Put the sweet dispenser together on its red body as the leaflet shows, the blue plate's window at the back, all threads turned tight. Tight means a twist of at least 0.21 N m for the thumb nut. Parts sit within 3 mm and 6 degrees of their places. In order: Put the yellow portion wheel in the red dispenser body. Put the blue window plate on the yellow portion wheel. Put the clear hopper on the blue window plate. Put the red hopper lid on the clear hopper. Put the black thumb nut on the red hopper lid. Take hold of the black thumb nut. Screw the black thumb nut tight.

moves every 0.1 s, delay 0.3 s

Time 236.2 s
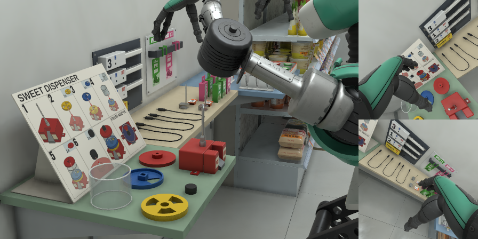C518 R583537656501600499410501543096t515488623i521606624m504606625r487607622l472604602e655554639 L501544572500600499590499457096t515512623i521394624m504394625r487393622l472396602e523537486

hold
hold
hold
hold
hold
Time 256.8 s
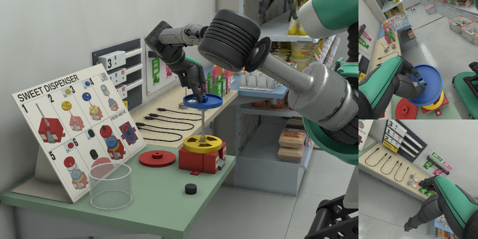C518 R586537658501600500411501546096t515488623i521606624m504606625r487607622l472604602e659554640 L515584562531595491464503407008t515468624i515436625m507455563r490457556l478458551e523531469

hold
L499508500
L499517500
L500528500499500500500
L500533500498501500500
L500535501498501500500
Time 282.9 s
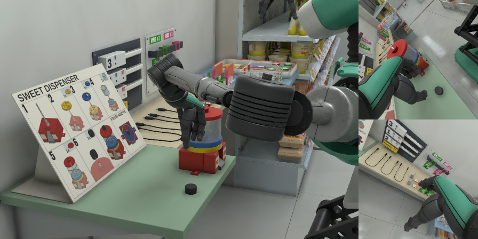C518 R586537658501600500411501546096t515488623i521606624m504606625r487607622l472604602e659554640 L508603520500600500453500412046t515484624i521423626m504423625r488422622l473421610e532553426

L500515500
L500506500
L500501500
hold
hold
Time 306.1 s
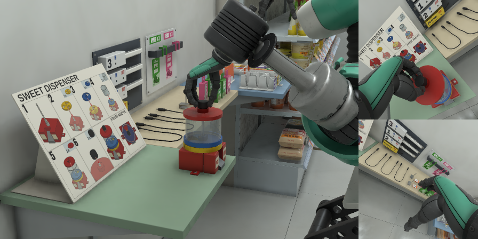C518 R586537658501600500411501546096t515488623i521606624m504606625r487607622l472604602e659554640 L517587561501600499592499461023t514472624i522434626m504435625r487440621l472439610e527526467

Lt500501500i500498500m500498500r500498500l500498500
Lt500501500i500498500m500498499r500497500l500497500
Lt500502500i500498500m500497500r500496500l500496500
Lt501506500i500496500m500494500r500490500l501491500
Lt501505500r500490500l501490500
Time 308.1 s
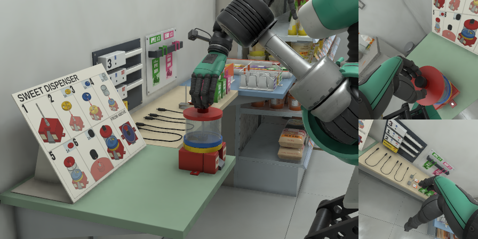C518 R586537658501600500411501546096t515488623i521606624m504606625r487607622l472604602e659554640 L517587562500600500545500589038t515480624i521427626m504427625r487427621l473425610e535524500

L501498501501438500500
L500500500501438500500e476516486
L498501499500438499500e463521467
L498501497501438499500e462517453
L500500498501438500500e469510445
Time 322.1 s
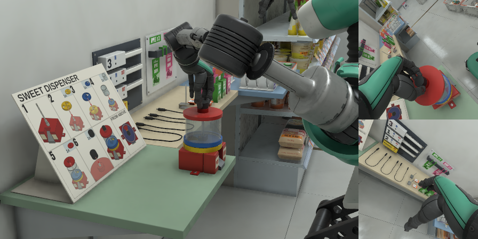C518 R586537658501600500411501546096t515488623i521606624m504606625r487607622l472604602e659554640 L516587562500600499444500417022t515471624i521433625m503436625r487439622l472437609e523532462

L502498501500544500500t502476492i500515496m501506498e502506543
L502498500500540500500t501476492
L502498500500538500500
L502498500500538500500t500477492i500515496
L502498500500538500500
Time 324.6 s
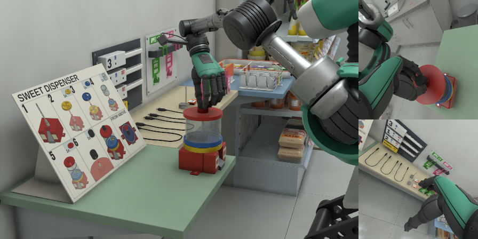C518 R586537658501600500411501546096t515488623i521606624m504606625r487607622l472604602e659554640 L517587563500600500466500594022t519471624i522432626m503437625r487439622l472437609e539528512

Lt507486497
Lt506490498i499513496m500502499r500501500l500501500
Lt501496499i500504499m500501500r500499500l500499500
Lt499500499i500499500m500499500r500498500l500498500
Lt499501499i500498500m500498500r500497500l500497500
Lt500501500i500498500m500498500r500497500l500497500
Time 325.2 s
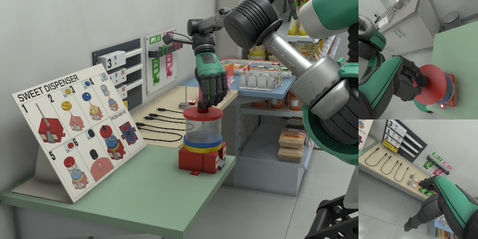C518 R587537658501600500411501546096t515488623i521606624m504606625r487607622l472604602e659554640 L518587562501600500479501598016t506467623i522432625m504439624r487440622l472439609e539527511

Lt501501500i500498500m500498500r500496500l500496500
L499500500t503506501i500495500m500493500r500492500l500492500
Lt508509502i500497500m500491500r500490500l500490500
Lt510509502i500499500m501491500r500493500
Lt507505501m500497500
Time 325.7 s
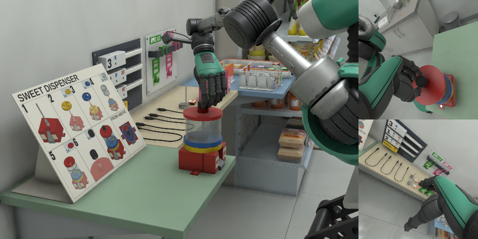C518 R586537658501600500411501546096t515488623i521606624m504606625r487607622l472604602e659554640 L517587562501600500479501598023t504470622i522429626m504435625r487435622l472434609e539527511

L501499500t503503500m500499500r500498500l500498500
L501493500t501507500i499494500m500495500r500493500l500494500e506495501
L501485499500499500500t501510500i499490499m500491500r500490500l500490500e514489504
L503477496500496500500e523481504
L507472492500491500500i500496500e532476504
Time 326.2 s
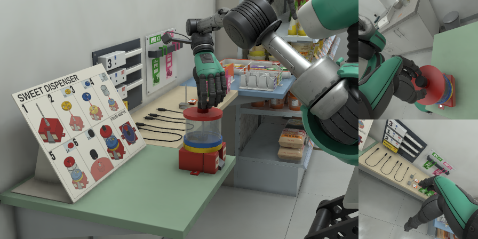C518 R586537658501600500411501546096t515488623i521606624m504606625r487607622l472604602e659554640 L517587562501600500479501598038t514480624i522427626m504426625r487426622l472424609e539527511

L513469483500484501500e532472495
L519471475501478501500e522473481
L523474470500475500500e512474469
L524478469500475499500e502478462
L523482471499478499500e495484458
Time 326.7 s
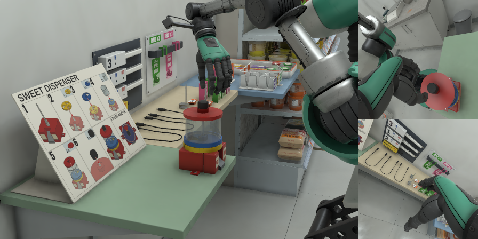C518 R586537658501600500411501546096t515488623i521606624m504606625r487607622l472604602e659554639 L521574557500600500463500593057t515489624i521417625m504417625r487417622l472415609e551517511

L520488474499482499500e490490460
L515493480500487499500e492494468
L511495486500491499500e496496478
L506498493499495499500e497499489
hold
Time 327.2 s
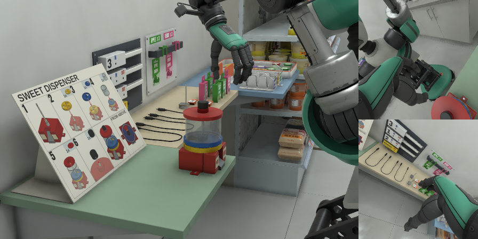C518 R586537658501600500411501546096t515488623i521606624m504606625r487607622l472604602e659554640 L532565543500600500431500572057t515489624i521417625m504417625r487417622l472415609e553507493

hold
L500500500500500500500
hold
hold
hold
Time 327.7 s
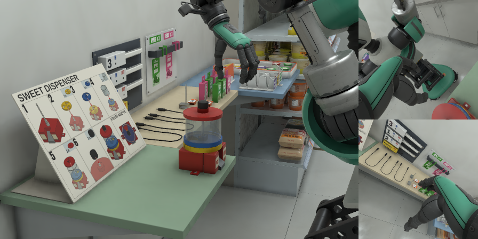C518 R586537658501600500411501546096t515488623i521606624m504606625r487607622l472604602e659554640 L534564541500600499427501568057t515489624i521417625m504417625r487417622l472415609e552506487

hold
hold
hold
hold
hold
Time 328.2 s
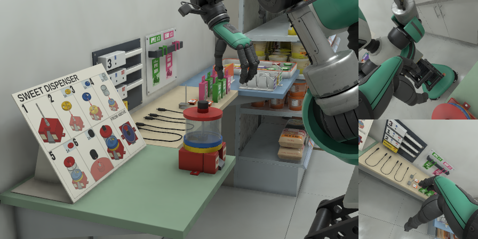C518 R586537658501600500411501546096t515488623i521606624m504606625r487607622l472604602e659554640 L534564541500600499427501568057t515489624i521417625m504417625r487417622l472415609e552506487

done
